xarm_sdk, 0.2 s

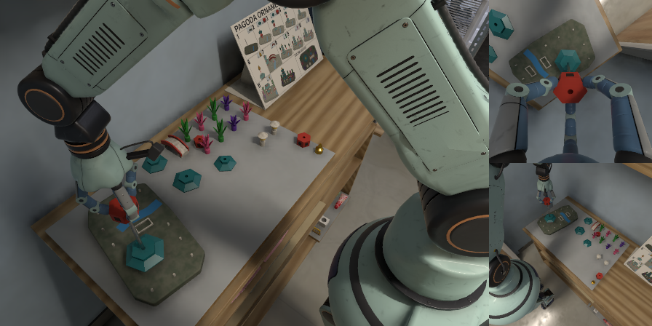R 465 240 1006, -6 1 -100, -35 94 3, 43, tips 0 -30 146, 26 14 146, -25 14 147. Base. Camera 73 374 1516, 40 -52 -75, -79 -61 0
arm.set_servo_cartesian([464.5, 239.8, 1006.2, 178.3, -3.0, -159.5])
arm.set_gripper_position(258)
arm.move_thumb(0.0, -30.1, 146.4)
arm.move_index(25.9, 14.4, 146.2)
arm.move_middle(-25.1, 14.5, 146.6)
base.move(0.0, 0.0, 0.0)

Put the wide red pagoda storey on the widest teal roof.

arm.set_servo_cartesian([464.5, 239.8, 996.3, 178.3, -2.9, -159.5])
arm.set_gripper_position(166)
arm.move_thumb(0.0, -22.9, 144.1)
arm.move_index(17.8, 9.3, 143.4)
arm.move_middle(-16.9, 9.6, 143.6)
base.move(-0.1, 0.0, 0.0)
